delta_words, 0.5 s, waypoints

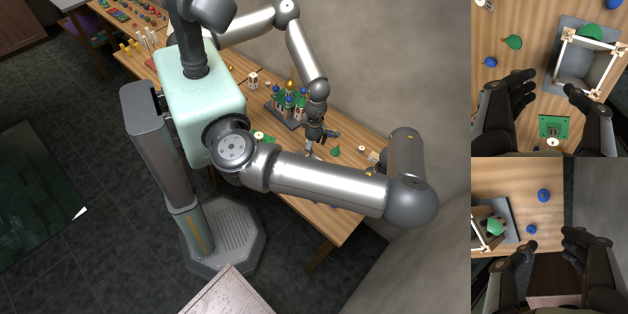R 429 894 435, 0 100 1, 67 0 -74, 39, tips 0 -29 145, 23 27 147, 0 28 147, -23 28 146. L 288 914 673, 17 99 2, -59 12 -80, 45, tips 0 32 145, 23 -30 147, 0 -31 147, -23 -31 147. Base. Camera 1865, -4 82 56, 100 5 0

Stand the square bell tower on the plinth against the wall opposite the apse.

R away 1 open 1t500499500i500500500m500500500r500500500 L left 80 up 20 away 100 ccw 31 tipleft 5 open 23t500512500i500488500m500489500r500489500 B499500500
